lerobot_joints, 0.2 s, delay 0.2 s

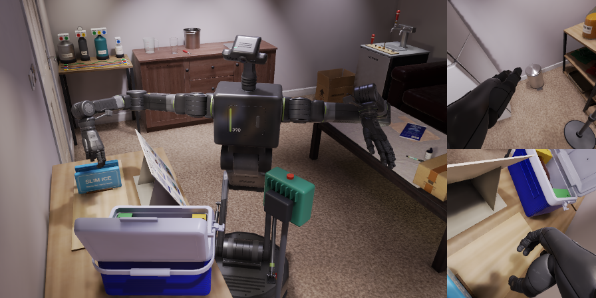R joints 110 112 -96 91 104 -88 -66, 228 -619 996, -11 -20 -98, 70 68 -21, 45, tips 15 17 124, 23 77 125, 6 77 125, -10 41 66, -22 39 60. L joints 120 98 -81 126 -96 92 -115, 339 423 1162, 16 -26 -95, -83 -56 1, 29, tips 55 -104 74, 26 -143 97, 4 -153 102, -17 -145 98, -40 -123 85. Torso joints 307. Base. Camera 1507 93 1817, -86 -12 -49, -13 99 0
{"right_j1.pos": 110.0, "right_j2.pos": 112.2, "right_j3.pos": -95.7, "right_j4.pos": 90.8, "right_j5.pos": 104.3, "right_j6.pos": -87.9, "right_j7.pos": -65.6, "right_grip.pos": 47, "right_thumb_x.pos": 14.9, "right_thumb_y.pos": 16.8, "right_thumb_z.pos": 124.1, "right_index_x.pos": 23.3, "right_index_y.pos": 77.0, "right_index_z.pos": 124.9, "right_middle_x.pos": 6.4, "right_middle_y.pos": 77.5, "right_middle_z.pos": 124.9, "right_ring_x.pos": -9.7, "right_ring_y.pos": 40.5, "right_ring_z.pos": 66.2, "right_little_x.pos": -21.6, "right_little_y.pos": 39.2, "right_little_z.pos": 59.9, "left_j1.pos": 120.1, "left_j2.pos": 98.1, "left_j3.pos": -80.6, "left_j4.pos": 125.8, "left_j5.pos": -96.3, "left_j6.pos": 91.6, "left_j7.pos": -114.9, "left_grip.pos": 31, "left_thumb_x.pos": 55.5, "left_thumb_y.pos": -103.7, "left_thumb_z.pos": 74.3, "left_index_x.pos": 26.5, "left_index_y.pos": -143.1, "left_index_z.pos": 97.1, "left_middle_x.pos": 4.1, "left_middle_y.pos": -153.2, "left_middle_z.pos": 101.6, "left_ring_x.pos": -17.2, "left_ring_y.pos": -144.9, "left_ring_z.pos": 97.9, "left_little_x.pos": -39.6, "left_little_y.pos": -122.8, "left_little_z.pos": 85.3, "t1.pos": 307.1, "forward.pos": 0.0, "left.pos": 0.0, "turn_left.pos": 0.0}

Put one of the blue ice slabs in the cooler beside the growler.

{"right_j1.pos": 108.4, "right_j2.pos": 120.3, "right_j3.pos": -96.3, "right_j4.pos": 81.4, "right_j5.pos": 103.5, "right_j6.pos": -87.0, "right_j7.pos": -67.8, "right_grip.pos": 48, "right_thumb_x.pos": 15.0, "right_thumb_y.pos": 16.5, "right_thumb_z.pos": 124.0, "right_index_x.pos": 23.3, "right_index_y.pos": 77.2, "right_index_z.pos": 124.9, "right_middle_x.pos": 6.3, "right_middle_y.pos": 77.8, "right_middle_z.pos": 124.8, "right_ring_x.pos": -9.7, "right_ring_y.pos": 40.5, "right_ring_z.pos": 66.3, "right_little_x.pos": -21.1, "right_little_y.pos": 39.2, "right_little_z.pos": 59.3, "left_j1.pos": 120.1, "left_j2.pos": 98.0, "left_j3.pos": -80.6, "left_j4.pos": 125.7, "left_j5.pos": -96.3, "left_j6.pos": 91.6, "left_j7.pos": -114.9, "left_grip.pos": 31, "left_thumb_x.pos": 55.6, "left_thumb_y.pos": -103.7, "left_thumb_z.pos": 74.3, "left_index_x.pos": 26.5, "left_index_y.pos": -143.2, "left_index_z.pos": 96.9, "left_middle_x.pos": 4.2, "left_middle_y.pos": -154.0, "left_middle_z.pos": 100.9, "left_ring_x.pos": -17.1, "left_ring_y.pos": -144.9, "left_ring_z.pos": 97.9, "left_little_x.pos": -39.5, "left_little_y.pos": -122.4, "left_little_z.pos": 86.2, "t1.pos": 306.8, "forward.pos": 0.0, "left.pos": 0.0, "turn_left.pos": 0.0}
